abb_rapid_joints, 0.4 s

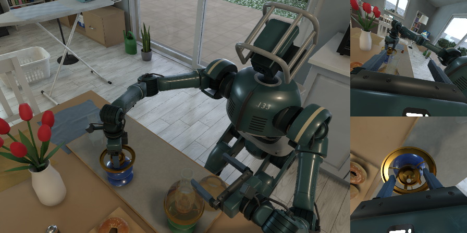R joints 88 30 -74 66 -99 103 68, 584 -223 134, 1 -1 -100, -55 -83 0, 73. L joints 52 27 -7 90 -64 89 -31, 485 139 331, -3 -100 -7, -98 2 17, 110. Torso joints 260. Base. Camera 857 386 880, -52 -56 -64, -76 65 4
T_ROB_R: MoveAbsJ [87.5,30.2,-73.7,65.7,-99.4,102.6,67.5], vmax, fine, tool0;
T_ROB_R: g_MoveTo 72.9;
T_ROB_L: MoveAbsJ [52.3,27.0,-6.7,89.6,-64.0,88.6,-31.0], vmax, fine, tool0;
T_ROB_L: g_MoveTo 110.0;
Set_torso [260.1];
Set_base [0.0,0.0,0.0];

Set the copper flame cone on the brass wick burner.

T_ROB_R: MoveAbsJ [90.4,31.2,-72.8,65.8,-98.6,105.0,66.9], vmax, fine, tool0;
T_ROB_L: MoveAbsJ [52.3,27.0,-6.7,89.6,-64.0,88.5,-31.0], vmax, fine, tool0;
Set_base [-0.3,0.0,0.0];
